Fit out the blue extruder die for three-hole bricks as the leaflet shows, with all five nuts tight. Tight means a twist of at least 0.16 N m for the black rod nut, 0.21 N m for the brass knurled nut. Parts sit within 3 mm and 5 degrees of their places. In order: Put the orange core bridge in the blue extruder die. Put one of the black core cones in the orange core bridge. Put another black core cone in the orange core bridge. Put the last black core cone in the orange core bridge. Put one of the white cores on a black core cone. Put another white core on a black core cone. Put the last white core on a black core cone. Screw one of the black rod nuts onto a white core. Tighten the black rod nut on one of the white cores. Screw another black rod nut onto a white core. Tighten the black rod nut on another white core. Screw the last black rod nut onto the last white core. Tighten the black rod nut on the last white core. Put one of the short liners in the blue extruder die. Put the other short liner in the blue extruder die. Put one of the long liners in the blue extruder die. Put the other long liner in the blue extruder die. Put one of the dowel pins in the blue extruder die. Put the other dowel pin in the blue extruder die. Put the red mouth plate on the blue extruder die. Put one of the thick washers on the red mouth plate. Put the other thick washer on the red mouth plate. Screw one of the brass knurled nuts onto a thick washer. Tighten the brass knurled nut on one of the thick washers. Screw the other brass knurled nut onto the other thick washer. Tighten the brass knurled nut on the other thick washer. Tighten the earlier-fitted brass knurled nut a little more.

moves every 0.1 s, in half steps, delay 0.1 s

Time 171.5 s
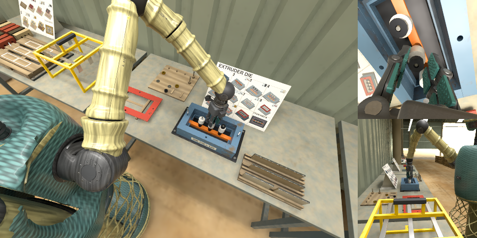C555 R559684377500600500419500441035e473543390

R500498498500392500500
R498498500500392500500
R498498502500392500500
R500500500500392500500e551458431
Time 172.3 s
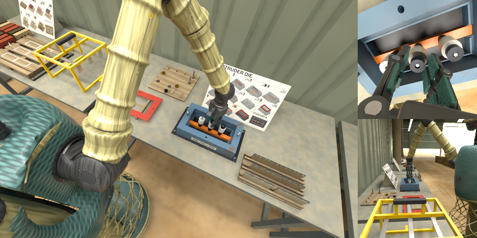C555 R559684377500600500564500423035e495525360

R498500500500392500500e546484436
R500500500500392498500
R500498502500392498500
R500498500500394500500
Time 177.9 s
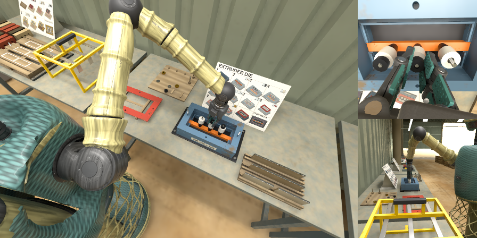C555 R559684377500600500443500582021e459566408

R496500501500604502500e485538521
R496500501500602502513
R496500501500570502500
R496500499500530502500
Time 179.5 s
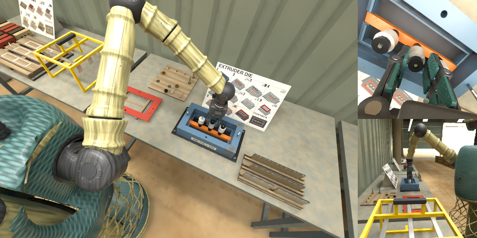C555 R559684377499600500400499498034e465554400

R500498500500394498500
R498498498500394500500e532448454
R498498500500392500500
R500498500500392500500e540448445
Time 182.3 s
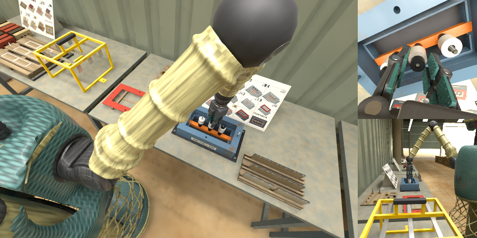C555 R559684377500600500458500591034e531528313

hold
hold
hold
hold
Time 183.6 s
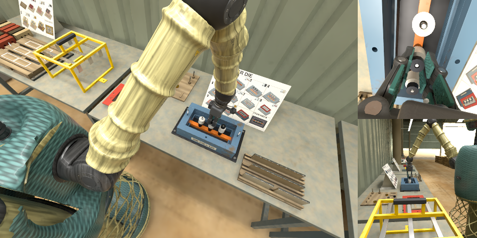C555 R559684377499600501572500570022e513522335

R498500500498606500500e445502574
R498500500498608500500
R498500502498606500500
R498500502498606500500
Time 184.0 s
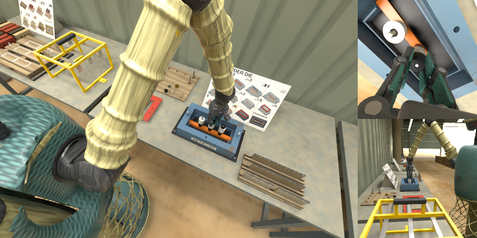C555 R559684377500600501600500497022e503523349

R496502499498608500500
R496502501498606500500e445522576
R496502501500606502500e442528580
R496502501500606502500
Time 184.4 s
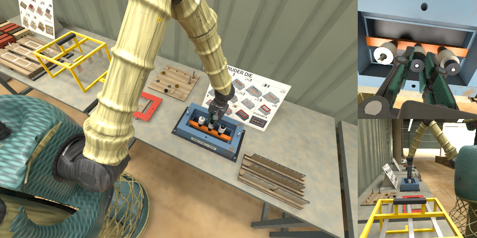C555 R559684377501600500575500434022e494525361

R496502499498608502500
R496502499498606502500
R496502501498606500500
R496502501498606500500e447552575
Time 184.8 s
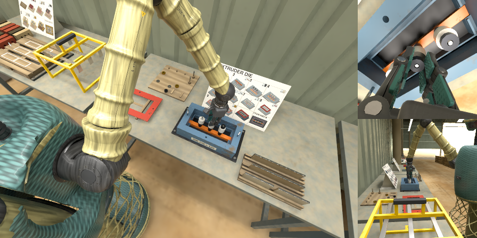C555 R559684377500600500495500400022e480535380

R496502501500608500500
R496502501500606500500e454558564
R496502499498606502500
R496502501498608502500
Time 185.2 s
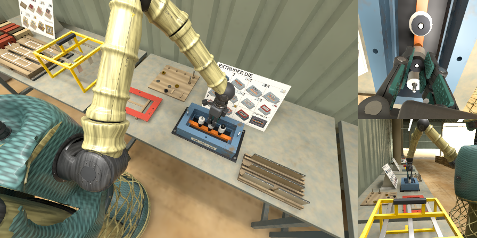C555 R559684376500600501424500435022e470547394

R496502501498606502500e467556548
R496502499500606502500
R496502501500608500500e473554539
R496502501498608502500
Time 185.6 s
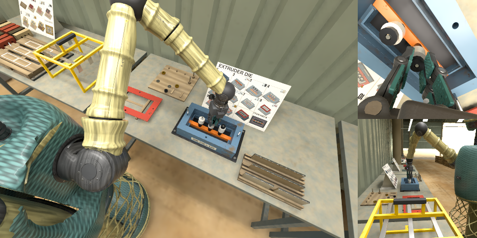C555 R559684377500600501400500509021e463557403

R496502501498606502500e476552534
R496502501500606502500
R496504501500608500500e482546527
R496504501500606502500
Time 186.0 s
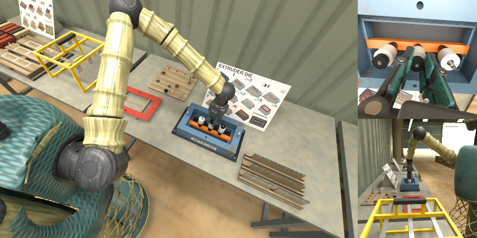C555 R559684377500600501437500578021e459567409

R496504501500606502500e485542521
R496504501500600502513
R496504501500564502500
hold
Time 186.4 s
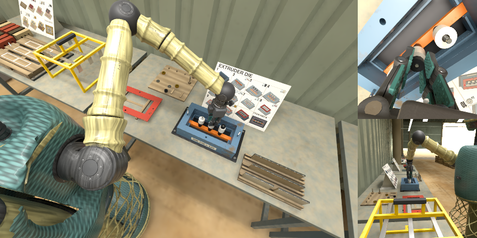C555 R559684377500600501506499600028e457574412

hold
R498498498500492500500
R498498498500456500500e503490497
R500498500500416500500
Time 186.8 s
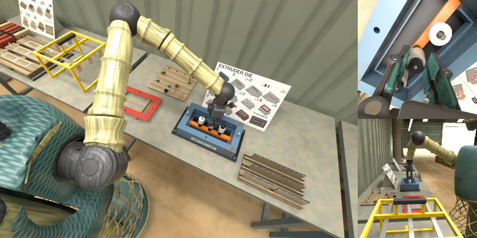C555 R559684377500600501504499600035e457573412

R500498500500398500500e514466483
R498498498500394500500
R498498500500394500500e515462479
R500498500500394500500e517462477
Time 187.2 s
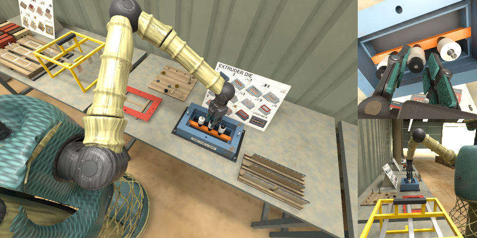C555 R559684377499600500435500576035e460565407

R500500500502394500500e520460474
R500500500502392500500
R500498500500394500500e523452468
R500496500500394498500e524452466
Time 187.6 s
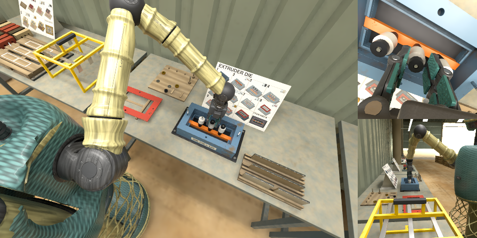C555 R559684377499600500400499506035e465555401

R498498500502394500500
R498500500500394500500e532450456
R500498498500394500500
R500498500500396500500e537452449
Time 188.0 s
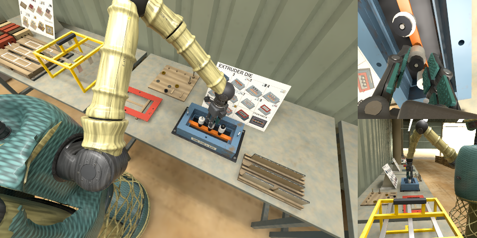C555 R559684377500600500425500434035e472544392

R500498500502394500500
R500500500500394500500e543452440
R500498500500394500500
R500498500500394500500e547458434
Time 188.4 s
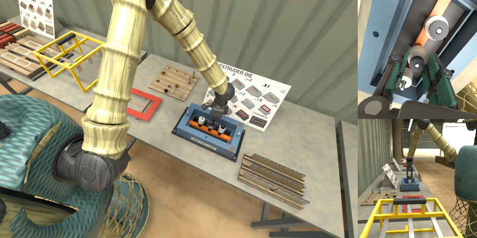C555 R559684377500600500495500400035e482534378

R498498500502396500500
R498498500502394500500e551466431
R500498500500394500500
R500498500500394498500
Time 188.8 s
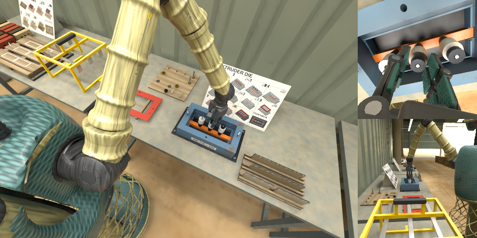C555 R559684377500600500567500426035e493527364

R500498500500396498500
R500498498500396500500
R500500500500394500500
R500500502500396500500e545492440
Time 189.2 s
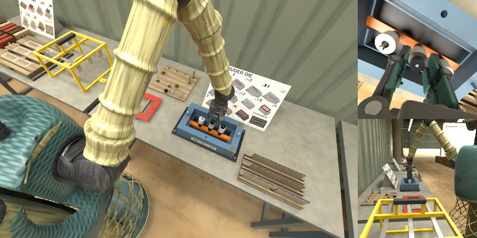C555 R559684377500600500600500496035e504523348

R498500500500396500500
R498498498500396500500
R498498498500396500500
R500498500500396500500e543504442
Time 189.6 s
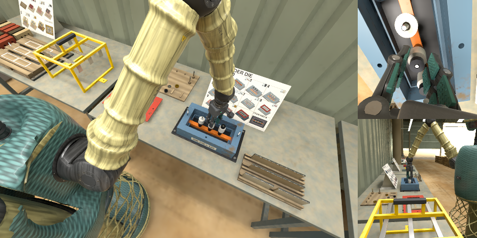C555 R559684377500600500574500568035e514522335

R500500502500394500500
R500500500500394500500
R500498498500396500500
R500498500500402500500e543516442
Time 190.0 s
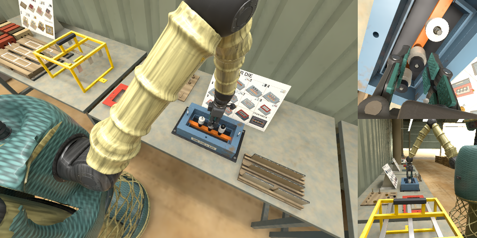C555 R559684377500600500503500600035e525525321

R500500500500440500500
R498500502500478500500
hold
R498498500500502500466
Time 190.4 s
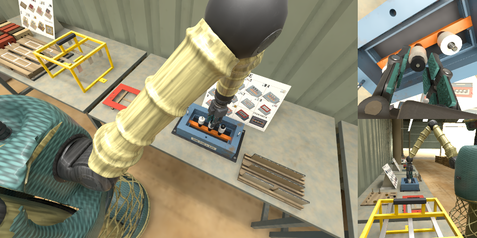C555 R559684377499600500466500594035e528527317

hold
hold
hold
hold
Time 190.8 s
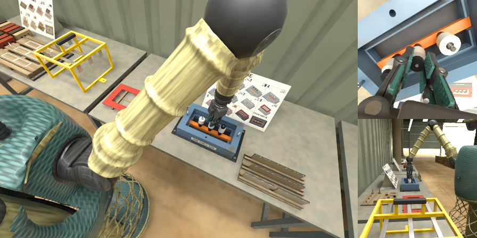C555 R559684377499600500467499594022e528526317

hold
R498500500500544500500
R498500500500590500500
R498500502498608500500
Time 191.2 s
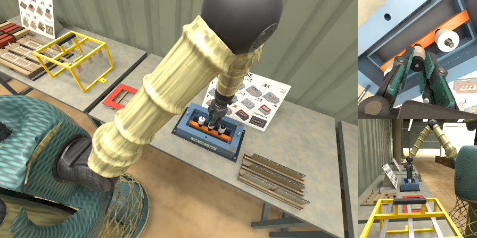C555 R559684377499600501498499600022e524525322

R498500502498608500500
R498500500498608498500
R498500500498608500500e445492574
R498502500498610500500
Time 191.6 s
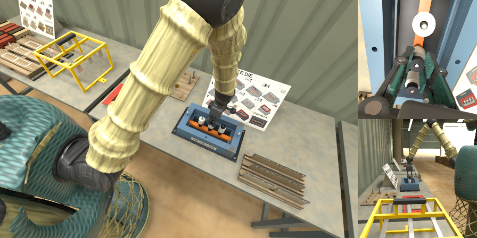C555 R559684377499600501572500570022e513522336

R498502502498608500500
R498502502498608500500
R498502502500606500500e446508570
R498502502500608500500
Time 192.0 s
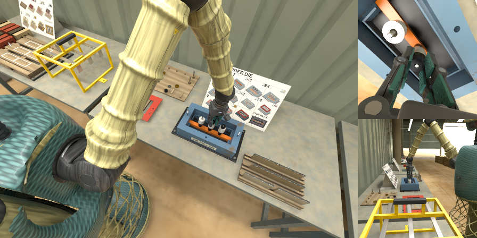C555 R559684377500600501600500507022e506523346

R498502502498608500500
R498502502498608500500
R496502501500608500500
R496502501500610500500e443532578
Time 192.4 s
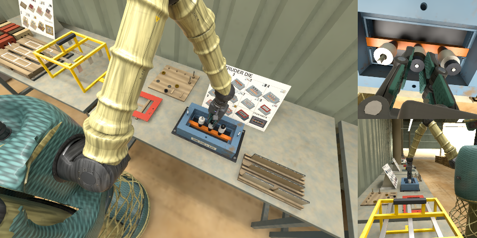C555 R559684376501600501566500425022e492527364

R496502501500608502500
R496502501498608502500
R496502501498608502500e445550578
R496502501500608502500
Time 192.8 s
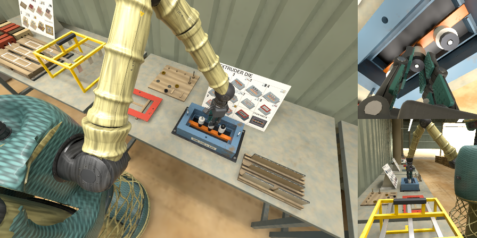C555 R559684376500600500491500400022e480535380

R496502501498608500500e451556569
R496502501498608500500e451562569
R496502501498608502500
R496502501500610502500e462560555
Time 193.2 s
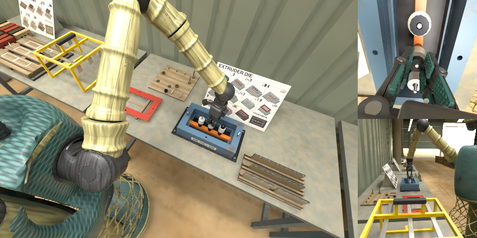C555 R559684376500600500422500438022e470547394

R496502501500608502500
R496504501498608502500e470556545
R496504501498608502500
R496504501500610502500e474552537
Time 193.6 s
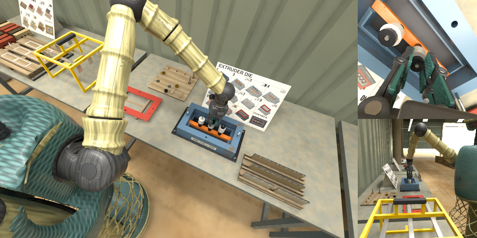C555 R559684377500600500401500513022e463558403

R496504501500606500500
R496502501500596500500e480542526
R496502501500578502500
R496502501500558502500
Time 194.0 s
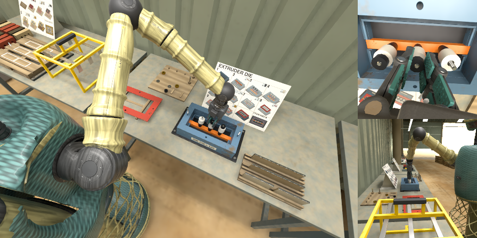C555 R559684376500600500432500574022e459567408

R496500501500542502500e494518509
R496500501500524500500
hold
hold
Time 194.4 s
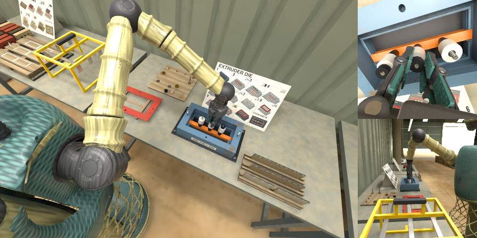C555 R559684376501600500447500585022e458569410

R496500501500528502500
R496500501500550502500
R496500501500540502500e496516507
hold
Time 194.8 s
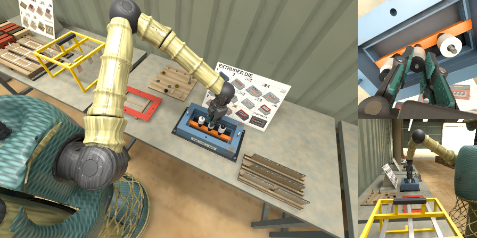C555 R559684376500600500469500595022e458571411

hold
hold
R496500501500526500500
R496500501500550500500e494516507
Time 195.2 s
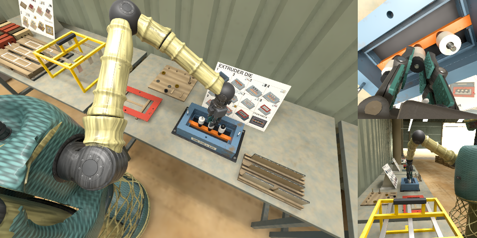C555 R559684376500600500477500597022e457572411

R496500501500538502500
hold
hold
R496500501502500500513
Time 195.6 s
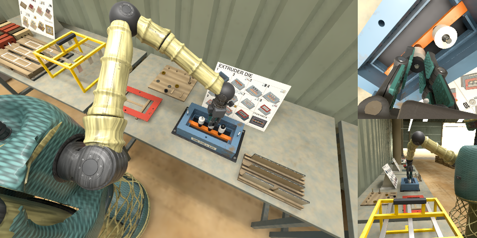C555 R559684376500600500494500600021e457574412

hold
hold
hold
R500498500500492502500
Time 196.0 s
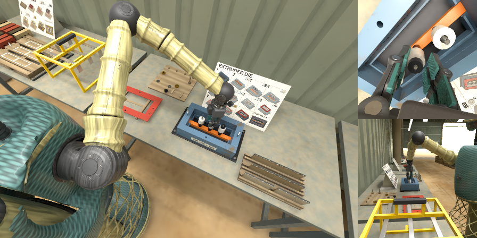C555 R559685377500600501494499600034e457573412

R500498500500460500500e505490495
R500500500500426500500
R498500498500408500500e512470484
R498498498500404500500
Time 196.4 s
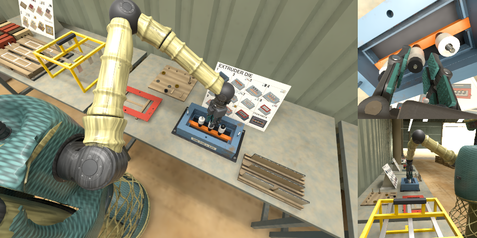C555 R559685377500600500450500587034e459569410

R498498500500404500500e512464480
R500498500500412500500
R500500500500446500500e511480488
R500500500500480500500
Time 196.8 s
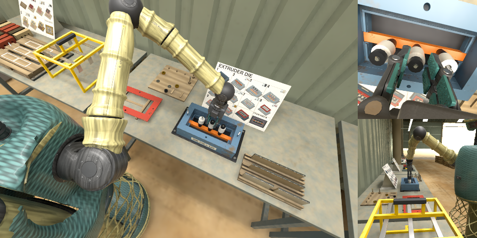C555 R559685377499600500410500545034e461562406

hold
R498498502500500500466
hold
hold
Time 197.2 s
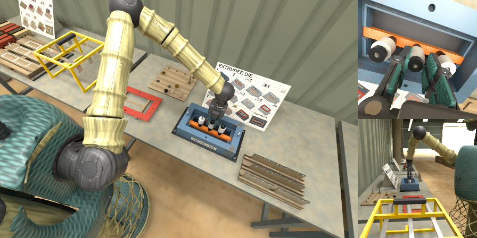C555 R559684376500600500410500543023e461563406

hold
hold
hold
R496500501502524500500
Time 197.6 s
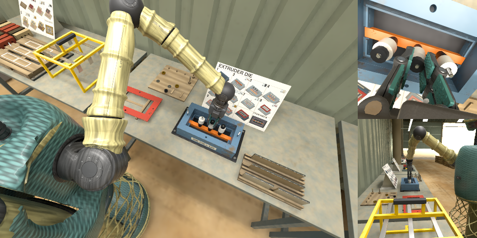C555 R559684377500600500410500543022e461563406

R496500501502546500500e491520512
R496500501500556500500
R496500501500554502500
R496500501500534502500
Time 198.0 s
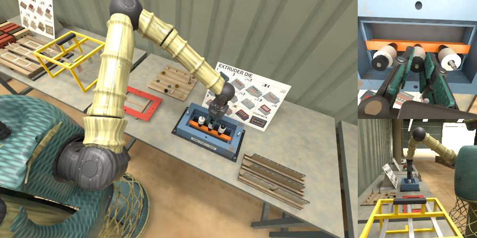C555 R559684376500600500431500572022e460566408

hold
R496500501500504500500
hold
R496500501500506500500
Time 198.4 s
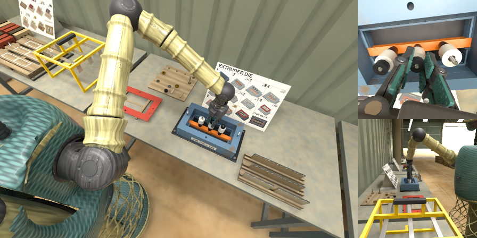C555 R559684376500600500435500576021e459567409

R496500501500530500500e494514507
R496500501500550502500
R496500501500538502500
R496500501500516500500
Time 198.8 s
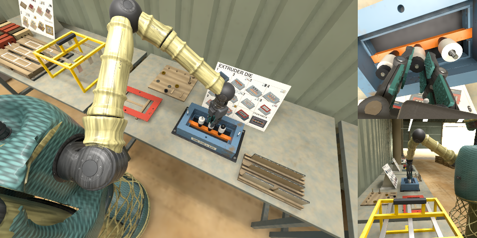C555 R559684376500600500453500588023e459569410

hold
hold
R496500501500532502500e494516509
R496500501500562502500
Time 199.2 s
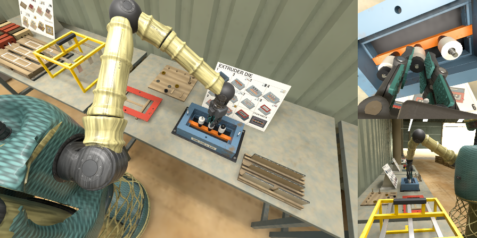C555 R559684376500600500461500592023e458570411

R496500501500574500500e489528514
R496500501500568500512
R496500501500542500500
R496500501500518500500
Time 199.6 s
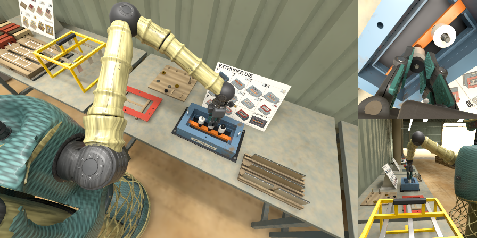C555 R559684377500600500504500600033e456575413

hold
R500500500500494500500
R500500500500460500500e505490495
R500498500502424500500e510478490
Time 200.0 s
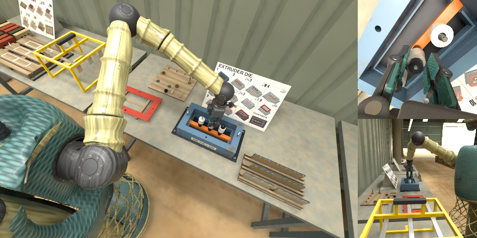C555 R559685377500600500494500600034e456574412

R500498500502406500500
R500500500500402500500e514466481
R500500498500404500500
R498498500500412500500e512468482
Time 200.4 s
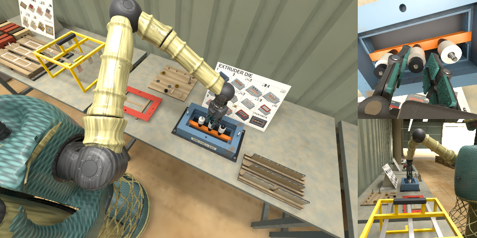C555 R559685377499600500431500572034e460567408

R498496500500442500500
hold
hold
R500500500500500500466
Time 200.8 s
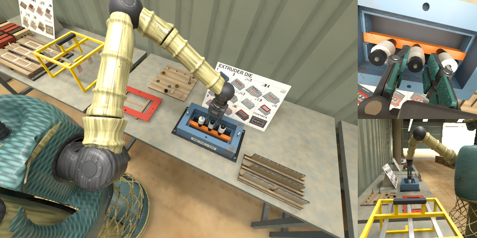C555 R559684377499600500415500552034e461564407

hold
hold
hold
hold
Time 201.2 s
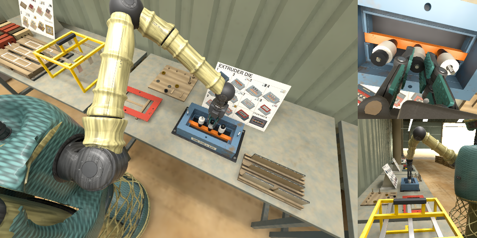C555 R559684376500600500415500552021e461564407

hold
R496500501500524500500
R496500501500548500500e492520510
R496500501500560500500
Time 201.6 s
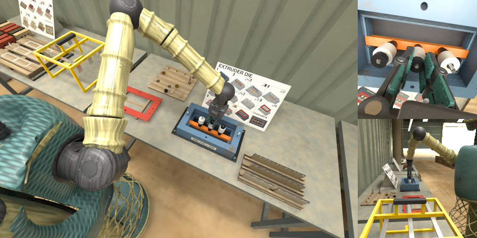C555 R559684376500600500425500566021e460566408

R496500501500556500500e491524512
R496500501502536502500
hold
hold
